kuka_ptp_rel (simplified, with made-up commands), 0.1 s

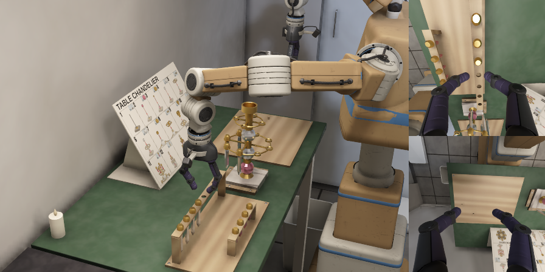R joints 133 33 -122 120 -67 28 82, 341 -248 264, 0 0 -100, -1 100 0, 60, tips 0 -39 146, 0 38 147. L joints 108 50 -126 85 -66 17 -56, 415 416 133, -1 -8 -100, 100 -1 0, 27, tips 0 22 146, 0 -22 147. Torso joints 598. Base. Camera -62 1595 934, 33 -83 -45, -93 -37 0

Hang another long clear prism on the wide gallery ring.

R: PTP_REL {A1 0.06, A2 0.00, A3 0.02, A4 -0.01, A5 -0.03, A6 0.07, A7 -0.01}
R: GRIP(60.8)
L: PTP_REL {A1 -0.14, A2 0.11, A3 -0.25, A4 -0.79, A5 0.13, A6 0.25, A7 -0.83}
